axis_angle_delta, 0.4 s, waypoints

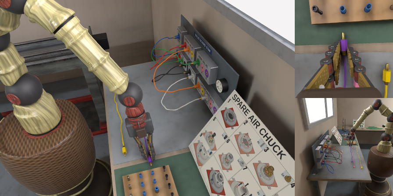R 392 -336 784, 5 -21 -98, -98 20 -9, 14. Base. Camera 256 -801 1506, 24 71 -66, 91 -40 -9

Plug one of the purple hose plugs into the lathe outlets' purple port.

position: 0.2 0.5 1.8; rotation: 0.00 0.11 0.99 1.0; gripper: 0.0
